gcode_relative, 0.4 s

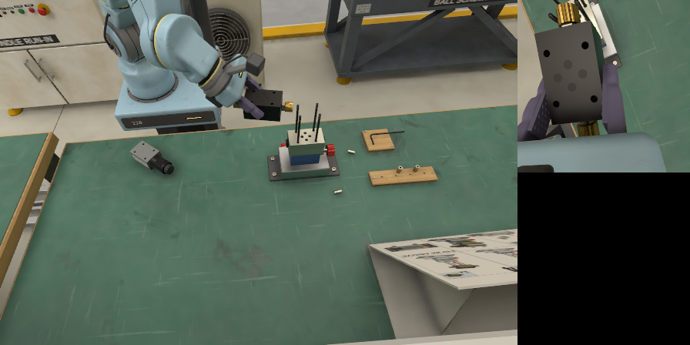R 440 332 229, 15 67 -73, 98 -21 0, 46. Base. Camera 873 330 654, -56 -1 -83, 6 100 -5

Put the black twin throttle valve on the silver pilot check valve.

G91 G1 X-34.6 Y68.1 Z12.2 A0.0 B0.1 C8.6 S35.8
